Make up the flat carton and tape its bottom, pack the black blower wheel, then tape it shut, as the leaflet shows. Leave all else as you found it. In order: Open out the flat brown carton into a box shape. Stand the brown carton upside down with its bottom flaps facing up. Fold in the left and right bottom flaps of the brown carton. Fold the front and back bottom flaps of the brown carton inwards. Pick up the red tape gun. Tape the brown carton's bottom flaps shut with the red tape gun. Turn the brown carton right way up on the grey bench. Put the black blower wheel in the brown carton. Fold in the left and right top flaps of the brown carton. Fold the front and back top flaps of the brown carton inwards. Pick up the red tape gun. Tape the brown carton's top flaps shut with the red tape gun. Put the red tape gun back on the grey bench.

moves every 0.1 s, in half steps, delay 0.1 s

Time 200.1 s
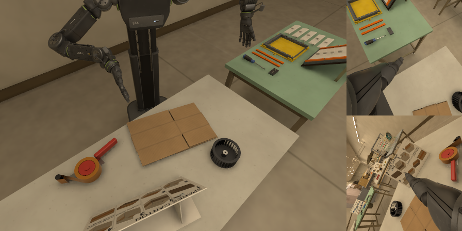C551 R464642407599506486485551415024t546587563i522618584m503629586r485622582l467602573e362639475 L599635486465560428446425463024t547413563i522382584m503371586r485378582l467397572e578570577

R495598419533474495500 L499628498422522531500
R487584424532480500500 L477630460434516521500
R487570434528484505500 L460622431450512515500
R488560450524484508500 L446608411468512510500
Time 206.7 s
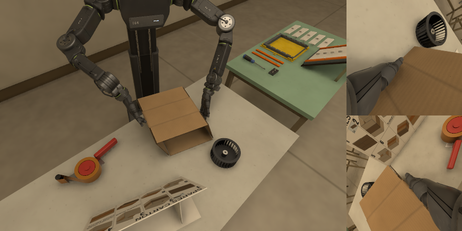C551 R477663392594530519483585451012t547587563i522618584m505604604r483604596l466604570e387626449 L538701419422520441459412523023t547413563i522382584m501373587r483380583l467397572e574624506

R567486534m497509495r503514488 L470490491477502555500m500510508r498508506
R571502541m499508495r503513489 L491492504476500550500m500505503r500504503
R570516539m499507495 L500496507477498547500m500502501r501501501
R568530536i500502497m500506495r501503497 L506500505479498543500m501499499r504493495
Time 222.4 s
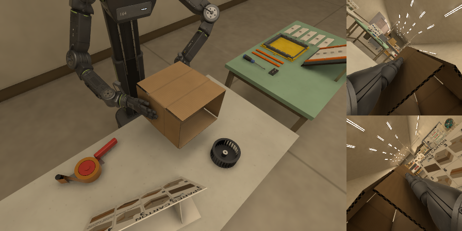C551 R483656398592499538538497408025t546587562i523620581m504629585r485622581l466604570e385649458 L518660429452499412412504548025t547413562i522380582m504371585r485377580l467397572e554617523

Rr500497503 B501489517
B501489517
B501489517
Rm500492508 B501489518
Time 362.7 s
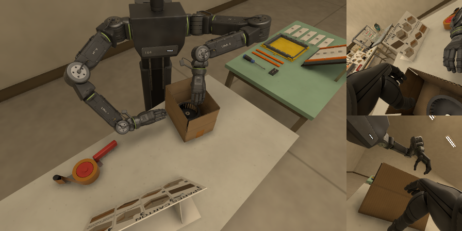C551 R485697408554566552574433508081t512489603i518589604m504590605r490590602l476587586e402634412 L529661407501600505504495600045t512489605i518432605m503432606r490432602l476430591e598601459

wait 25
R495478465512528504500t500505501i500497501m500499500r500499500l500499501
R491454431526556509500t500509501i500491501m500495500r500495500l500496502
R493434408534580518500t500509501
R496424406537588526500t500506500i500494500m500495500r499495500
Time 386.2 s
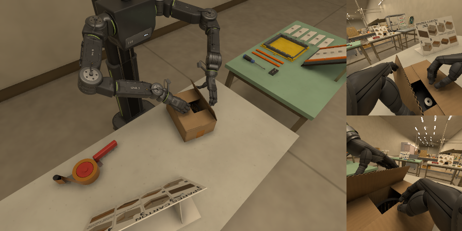C551 R525692421552578536572483433004t512531605i518548605m504548606r489547602l477550592e417637405 L544683430454586479458500591081t510531589i515389589m504390591r490389588l474395571e555627532

Rr498513504 L447562476t504500500
Rr498513504 L454564478t504500500i503501501
L465550485500500500500i501500501
Li499500500
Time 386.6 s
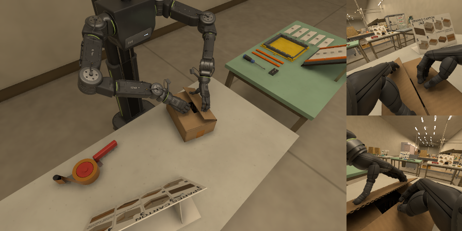C551 R525692421552577536572483433004t512531605i518548605m504548606r489548601l477550592e417637405 L536691426454586479458500591081t513531588i519390590m502387589r490389588l474395571e552630527

Rr498513505 Lt499500501
Lm500504503r500503502
Lr500503503
Lt499500500r500504503
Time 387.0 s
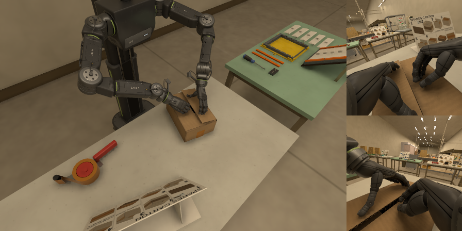C551 R525692421552577536572483433004t512531605i518548605m504548606r490548602l477550592e417637405 L534694424455587478458501591081t513531589i518390590m503387589r489386586l474395571e551632525

R496502498 L502500503m501505504r500504504
R484482494 L513486508r500505504
R472460488r497513504 L523468513m500505503
R463440484r498509502 L531452520e514472520
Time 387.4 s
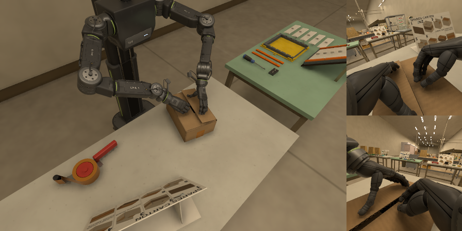C551 R524691421552577536572483433004t512531605i518547605m504548606r489553605l477550592e416636405 L534694424455587478458501591081t513531589i518390590m505389591r490388587l474395571e552632526

R454422483r498504501 L536432524
R452406482r499500500 L539412525r500499499
R452394482r501494499e448414494 L540396523t499500500m498502501r500498498
R452390482r502490497 L543388524t500500499m499498499
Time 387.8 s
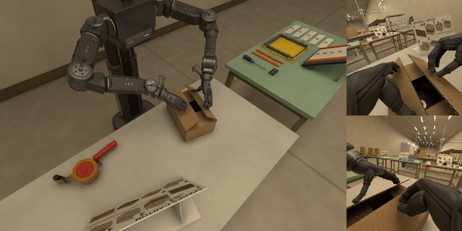C551 R519682418552577536572483433004t512531605i518547605m504548606r487562607l477550592e408628403 L539686427455587479458500591081t512531589i518390590m504392592r489391590l474395571e554626530

R458406485r502490497 L535404520m500497498
R473438492r502492497 L522438514t501500500
R486470497 L510470508
hold
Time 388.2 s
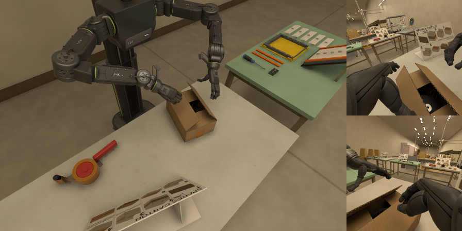C551 R512666415552577536572483433004t512531605i518547605m504548606r489551604l477550592e400616404 L545670430454586479458500591081t512531588i518390590m503390592r489390588l474395571e556620535

hold
hold
hold
hold
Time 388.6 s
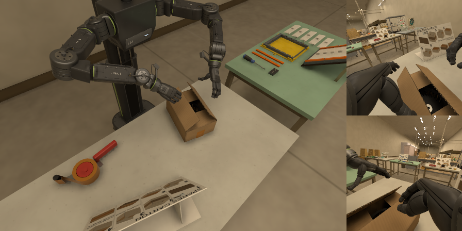C551 R511664415552577537572483433004t512531605i518547605m504548606r490548602l477550592e400615404 L547668430454586479459500591081t513531589i518390590m503389591r489389588l474395571e556620535

L496500505
R497500502
hold
L498498504
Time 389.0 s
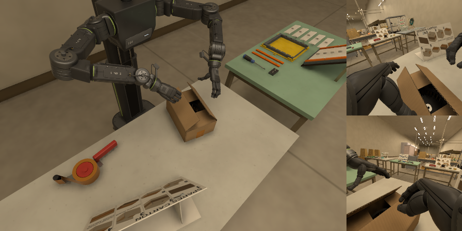C551 R511664415552577537572483433004t512531605i518547605m504548606r490548602l477550592e400615404 L546668430454586479459500591081t513531589i518390590m503389591r489389588l474395571e556620536

hold
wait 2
R460514484497512492500t500498500i500503500m500502500r500502500l500502500
R418526464494526485500t500492500i500508500m500508500r500507500l500508500
R380536449491534480500t500487500i500513500m500511499r500512500l500509500
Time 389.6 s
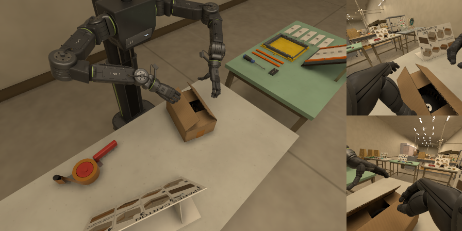C551 R509666414554576535570482431006t512530605i518549605m504549606r490549602l477551592e398616404 L546668431454586479459500591081t513531589i518390590m503389591r489389588l474395571e556620536

R367536443489534481500t500483500i500517500m500515500r500516500l500513500
R364534443488530486500t500481500i500518500m500517500r500518500l499518500
R366532446488526493500t500481500i500518500m500516501r500515500l499517499
R368528445487520502500t500481500i500516500m500518500r500517499l500516496
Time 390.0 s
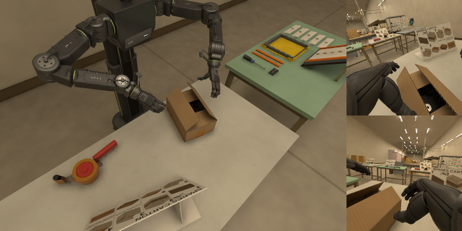C551 R491670405566572521556472422038t512514605i518566605m503564605r490565603l476565593e377625411 L546668431454587479459500591081t513531589i518390590m503389591r489389588l474395571e556620536

R368524445488516511500i500512500m500514500r500513499l501510496
R368520445489508520500m500509499l501506497
R367520443490502528500r500504500l500506497
R370522441490496536500
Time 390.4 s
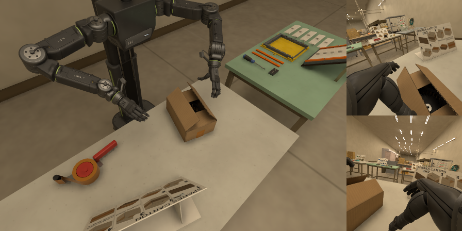C551 R467675394564577509549469419075t512495605i518583605m503583605r490583602l477579590e361622421 L546668431454586479459500591081t513531589i518390590m503389591r489389588l474395571e556620536

R373524439492492542500
R383526439493490543500e486430519
R391528439493488543500l499503499e508424502
R405532442495488539500e524432489
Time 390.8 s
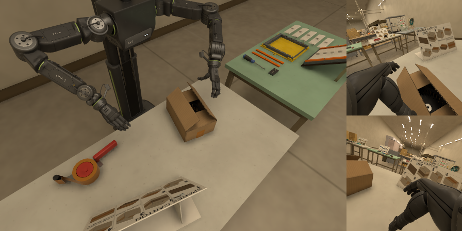C551 R449680385547588508557477421076t512495605i518583605m503583605r490584602l477581589e354613428 L546668431454586479459500591081t513531589i518390590m503389591r489389588l474395571e556620536

R414536442499490534500
R423540444503492532500
R421550438505494528500
R417558435508496526500
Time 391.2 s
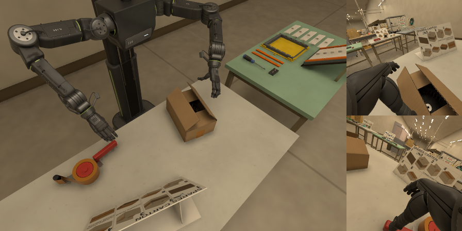C551 R432687374526596510565490425076t512495605i518583605m503583605r490584602l476583588e357605426 L546668430454586479459500591081t513531589i518390590m503389591r489389588l474395571e556620536

R436548449508496519500
R461528471
hold
hold
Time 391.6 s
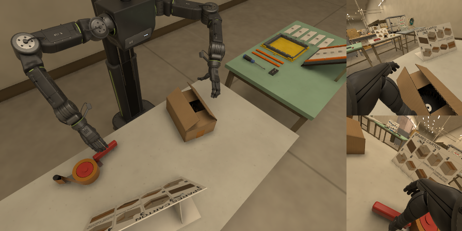C551 R422694366516598515567500426076t512495605i518583605m503583605r490584602l476583588e357612424 L546668430454587479459500591081t513531589i518390590m503389591r489389588l474395571e556620536

hold
hold
R499526503
R499554503
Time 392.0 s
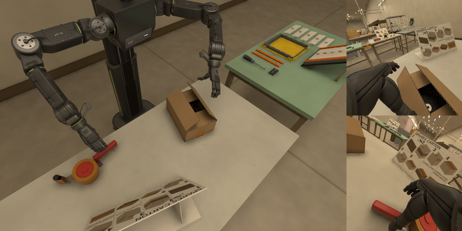C551 R422694366516598514567500426076t512495605i518583605m503583605r490584602l476583588e357612424 L546668431454586479459500591081t513531589i518390590m503389591r489389588l474395571e556620536

R499576503
R499582503
R499578503
R499572503
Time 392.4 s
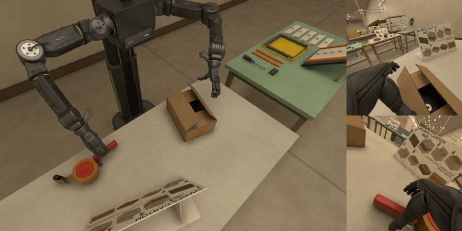C551 R422706366516598515567500426076t512495605i518583605m503583605r490584602l476583588e359618422 L546668430454587479459500591081t513531589i518390590m503389591r489389588l474395571e556620536

R499560503
R498548501
R499538503498502501500
R498532504
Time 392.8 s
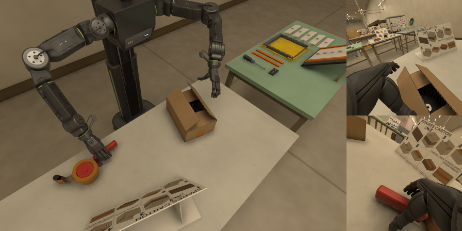C551 R422715366516598514567500426076t512495605i518583605m503583605r490584602l476583588e362624420 L546668430454587479459500591081t513531589i518390590m503389591r489389588l474395571e556620536

R497522502
hold
R499504503
hold
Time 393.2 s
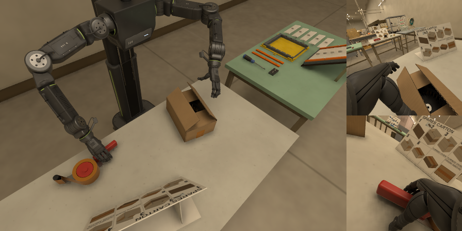C551 R422719366516598514567500426076t512495605i518583605m503583605r490584602l476583588e363627419 L546668430454587479459500591081t513531589i518390590m503389591r489389588l474395571e556620536

hold
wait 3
R501496502
hold
hold
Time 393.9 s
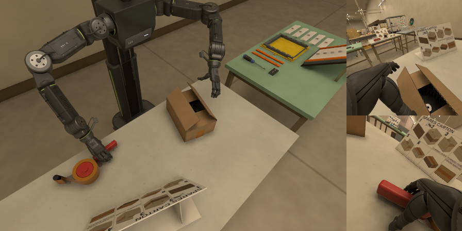C551 R422719366516598514567500426076t512495605i518583605m503583605r490584602l476583588e363627419 L546668430454587479459500591081t513531589i518390590m503389591r489389588l474395571e556620536

hold
hold
Rt502508500i500494501m500488500r500489501l500493503
Rt503517501i500486502m500488501r499486501l497490504
Rt504531501i502485502m498491502r497486501l497487505
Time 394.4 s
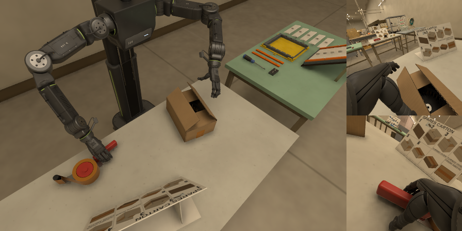C551 R422719366516598514567500426067t513499605i518580606m503578605r490578603l476580590e363627419 L546668430454587479459500591081t513531589i518390590m503389591r489389588l474395571e556620536

Rt503532497i502485501m500486498r498486499l498487503
Rt504534491i502485499m501486497r499486498l499487502
Rt504532486i500486498m501486497r501487497l501502499
Rt504530483i499486497m501487495r502487496l501496500
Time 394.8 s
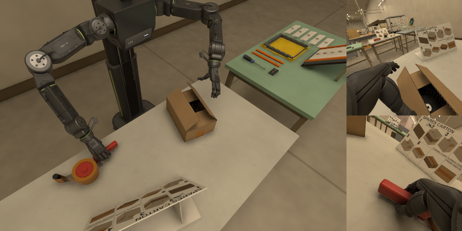C551 R422719366515598514567500426018t517531604i520561607m504562604r487561602l473565594e363627419 L546668430454587479459500591081t513531589i518390590m503389591r489389588l474395571e556620536

Rt502529481i499486497m500487495r502487496l502487500
Rt501528480i499486497m501488495r502488496l500486501
Rt500526479m500488494r501488494l500492500
Rt499526478i499488498m500489493r501489494l499500500
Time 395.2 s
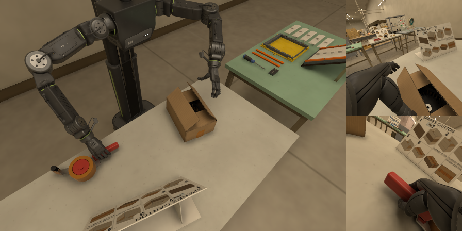C551 R422719366515598514567500426002t519540599i520560606m504550600r489549598l474556594e364627419 L546668430454587479459500591081t513531589i518390590m503389591r489389588l474395571e556620536

Rm500489493r502489494l500501500
Rt500523480i499488497m500490492r502490493l501501500
Rt502518484i499488497m500491491r501490492l502497500
hold
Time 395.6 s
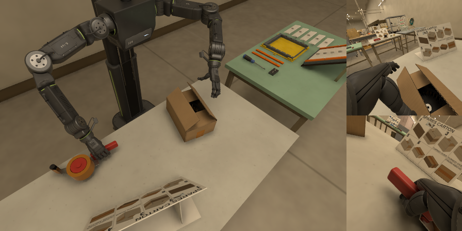C551 R422719366515598514567500426000t516550592i520556605m504538591r491537591l474557594e364627419 L546668430454587479459500591081t513531589i518390590m503389591r489389588l474395571e556620536

Rt500510495i498495500m500492493r501491491l502500499
Rt501512495i498492499m501493491r501492491l503490498
Rm501493491l504489497
Rt502514493i499492499m502493491r501496496l504489497
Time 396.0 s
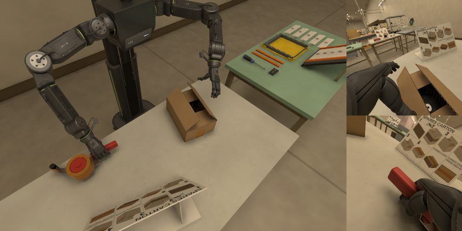C551 R422719366515598514567500426000t516549594i518554606m504532584r492531583l476551593e364627419 L546668430454587479459500591081t513531589i518390590m503389591r489389588l474395571e556620536

Ri499495499m502494490r500498499l505490496
Rt501513493m501494490r500499500l505490495
Rt500512493i499494499m500495491r501498498l504490495
Rt500512494m500496493r501498497l504490494
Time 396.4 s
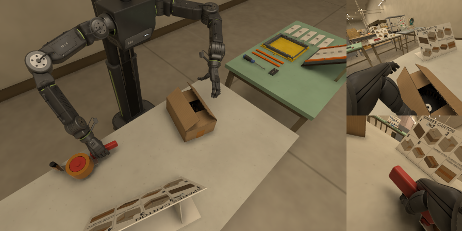C551 R422719366516598514567500426000t517549596i518554606m505528578r492529582l480540589e364627419 L546668430454587479459500591081t513531589i518390590m503389591r489389588l474395571e556620536

Rm500497495r501498497l505491494
Rt500512494i500494499r501498498l505491494
hold
hold
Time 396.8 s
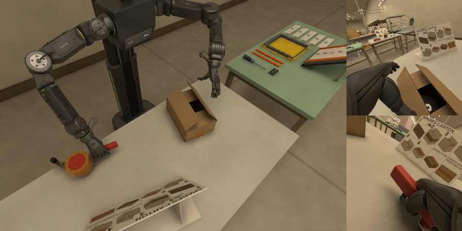C551 R422719366516598515567500426000t518549597i517555607m505527577r493527579l482534586e364627419 L546668430454587479459500591081t513531589i518390590m503389591r489389588l474395571e556620536

hold
hold
R493496500
hold
hold
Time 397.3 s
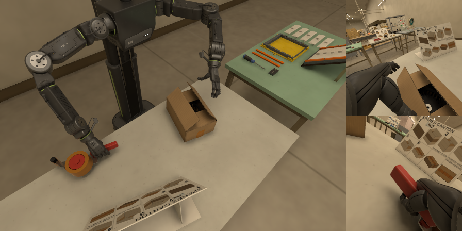C551 R422719366516598515567500426000t518549597i518555607m505527576r493527579l481533585e364627419 L546668430454587479459500591081t513531589i518390590m503389591r489389588l474395571e556620536

hold
hold
R495464503
R495430503
R497402502
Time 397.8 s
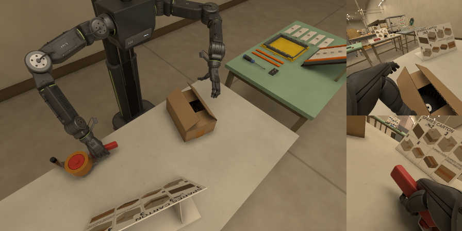C551 R422719366516598515567500426000t518549597i518555607m505527576r493527579l481533585e363627419 L546668430454587479459500591081t513531589i518390590m503389591r489389588l474395571e556620536

R497388502t499512494r501498497
R497386502t500512494i499493499r502497495
R497386502r502497495
R497390502t500512494r502497495
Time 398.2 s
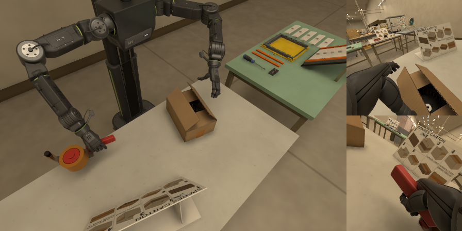C551 R422703366517598514567500425000t518549598i518555607m505527576r494526578l481533585e359617422 L546668431454586479459500591081t513531589i518390590m503389591r489389588l474395571e556620536

R497390502
R497390502r502498496
R499394503
R499422503
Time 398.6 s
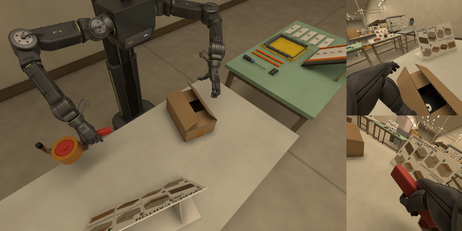C551 R421686366516598514567500425000t518548599i517556607m505526576r495525576l482532585e356608427 L546668430454587479459500591081t513531589i518390590m503389591r489389588l474395571e556620536

R499454503
hold
hold
hold
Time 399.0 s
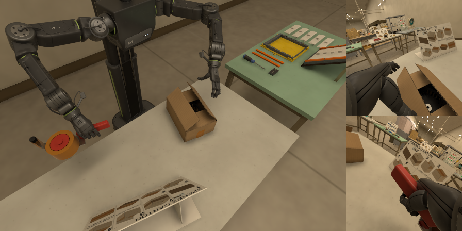C551 R422677366517598514567500425000t518548599i517556607m505526576r496525576l482532585e354605429 L546668431454586479459500591081t513531589i518390590m503389591r489389588l474395571e556620536

hold
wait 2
R501496504
R501496504496500505500
hold
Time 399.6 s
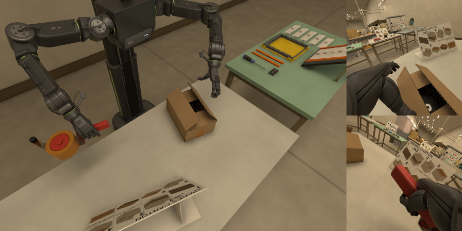C551 R422676366517597515567500426000t518548599i517556607m505526576r496525576l482532585e354605429 L546668430454587479459500591081t513531589i518390590m503389591r489389588l474395571e556620536

hold
hold
hold
Rt498503497i501498499m499500496r498499495l501502499
Rt500512489i501488497m499497492r499496491l503498497
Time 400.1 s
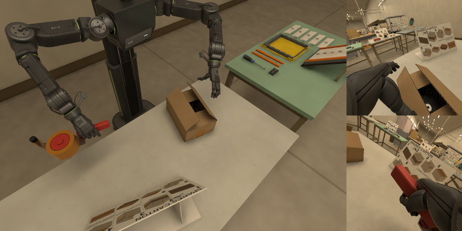C551 R422676366516598514567500426000t518548599i517556607m505526576r496525576l482532585e354604429 L546668430454587479459500591081t513531589i518390590m503389591r489389588l474395571e556620536

Rr499496492
Ri500490498
Rt500511491m500499495l502498497
hold
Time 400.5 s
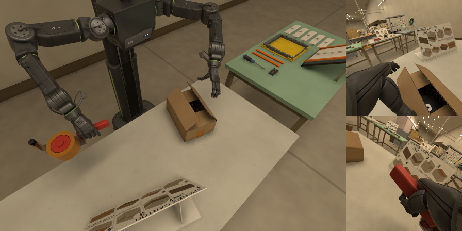C551 R422677366516598514567500426000t518548596i518553607m504525573r494524574l482532583e354604429 L546668430454587479459500591081t513531589i518390590m503389591r489389588l474395571e556620536

Rt500511491i500491498m500500496
hold
hold
Li500501501
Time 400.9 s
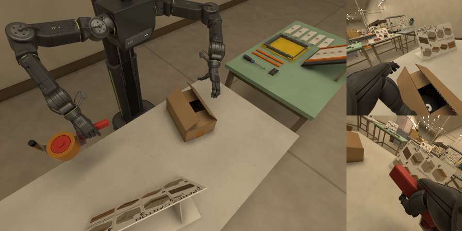C551 R422676366516598514567500426000t518548596i519552607m504525572r494523573l482532582e354604429 L546668430454587479459500591081t513531589i518390590m503389591r489389588l474395571e556620536

Lt500496504i500505505m500503502r500501501
Lt500490509i500512510m500508507r500506505l500502502
Lt502484512i500517512m500516512r500510508l500505506
Lt502484510i500513508m500517511r500518512l502512512
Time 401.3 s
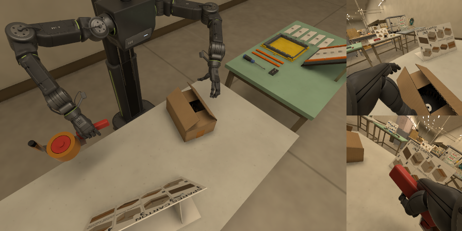C551 R422677366516598514567500426000t518548595i519552607m504525572r494523573l482532582e354604429 L546668430454587479459500591081t513528593i518395594m503392593r489391589l474396571e556620536

Lt502488506i500511505m500513507r500514509l502513511
Lt499493503m500507504
Lr500504503
Ll500502502
